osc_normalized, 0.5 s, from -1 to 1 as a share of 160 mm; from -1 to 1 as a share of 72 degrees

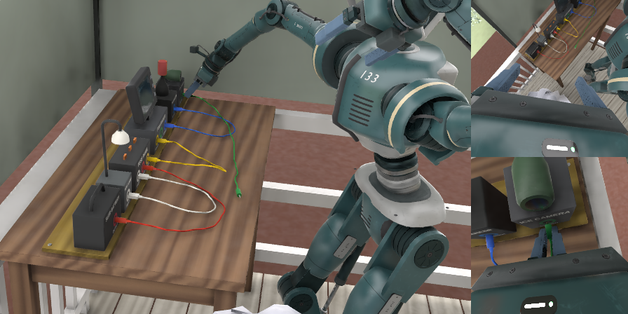R 348 -784 874, 53 -21 -82, -38 -92 -1, 11. L 306 298 1401, 38 -63 -67, -91 -14 -39, 110. Base. Camera 811 1298 1747, -27 -85 -46, -96 26 7

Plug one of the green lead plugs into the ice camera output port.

[0.072, -0.015, -0.013, 0.000, 0.000, 0.000, 0.99, 0.000, 0.000, 0.000, 0.000, 0.000, 0.000, -1.00, -0.001, 0.001, -0.001]
